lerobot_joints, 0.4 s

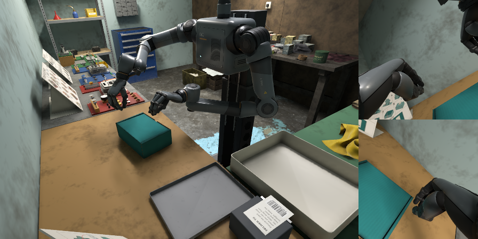R joints 56 57 -66 110 50 -59 56, 599 -94 151, -9 5 -99, 96 28 -8, 5, tips 17 36 123, 24 58 125, 6 57 124, -14 58 121. L joints -8 24 -41 116 -75 -52 86, 518 113 189, 80 11 -59, -58 -10 -81, 0, tips 17 -38 123, 24 -50 124, 6 -50 124, -13 -55 120. Torso joints 692. Base. Camera 797 857 597, -42 -76 -50, -86 50 -5
{"right_j1.pos": 55.8, "right_j2.pos": 57.1, "right_j3.pos": -66.3, "right_j4.pos": 110.0, "right_j5.pos": 49.6, "right_j6.pos": -59.3, "right_j7.pos": 56.4, "right_grip.pos": 5, "right_thumb_x.pos": 16.9, "right_thumb_y.pos": 36.0, "right_thumb_z.pos": 123.1, "right_index_x.pos": 24.4, "right_index_y.pos": 57.5, "right_index_z.pos": 124.5, "right_middle_x.pos": 5.6, "right_middle_y.pos": 57.4, "right_middle_z.pos": 124.0, "right_ring_x.pos": -13.6, "right_ring_y.pos": 58.3, "right_ring_z.pos": 120.9, "left_j1.pos": -7.9, "left_j2.pos": 23.9, "left_j3.pos": -40.9, "left_j4.pos": 116.2, "left_j5.pos": -74.9, "left_j6.pos": -52.4, "left_j7.pos": 86.1, "left_grip.pos": 0, "left_thumb_x.pos": 16.7, "left_thumb_y.pos": -37.8, "left_thumb_z.pos": 122.8, "left_index_x.pos": 23.8, "left_index_y.pos": -50.3, "left_index_z.pos": 124.4, "left_middle_x.pos": 5.6, "left_middle_y.pos": -49.5, "left_middle_z.pos": 123.7, "left_ring_x.pos": -13.3, "left_ring_y.pos": -54.6, "left_ring_z.pos": 120.4, "t1.pos": 692.2, "forward.pos": 0.0, "left.pos": 0.0, "turn_left.pos": 0.0}

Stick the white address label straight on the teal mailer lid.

{"right_j1.pos": 55.7, "right_j2.pos": 57.1, "right_j3.pos": -66.4, "right_j4.pos": 110.0, "right_j5.pos": 49.4, "right_j6.pos": -59.3, "right_j7.pos": 56.5, "right_grip.pos": 6, "right_thumb_x.pos": 16.9, "right_thumb_y.pos": 35.4, "right_thumb_z.pos": 123.2, "right_index_x.pos": 24.5, "right_index_y.pos": 58.0, "right_index_z.pos": 124.9, "right_middle_x.pos": 5.6, "right_middle_y.pos": 57.6, "right_middle_z.pos": 124.0, "right_ring_x.pos": -14.1, "right_ring_y.pos": 58.7, "right_ring_z.pos": 121.0, "left_j1.pos": -19.4, "left_j2.pos": 37.9, "left_j3.pos": -29.3, "left_j4.pos": 128.0, "left_j5.pos": -60.7, "left_j6.pos": -44.8, "left_j7.pos": 86.2, "left_grip.pos": 6, "left_thumb_x.pos": 16.8, "left_thumb_y.pos": -35.8, "left_thumb_z.pos": 123.8, "left_index_x.pos": 24.9, "left_index_y.pos": -57.5, "left_index_z.pos": 124.4, "left_middle_x.pos": 5.6, "left_middle_y.pos": -57.8, "left_middle_z.pos": 124.9, "left_ring_x.pos": -13.3, "left_ring_y.pos": -58.1, "left_ring_z.pos": 121.4, "t1.pos": 693.1, "forward.pos": 0.0, "left.pos": 0.0, "turn_left.pos": 0.0}
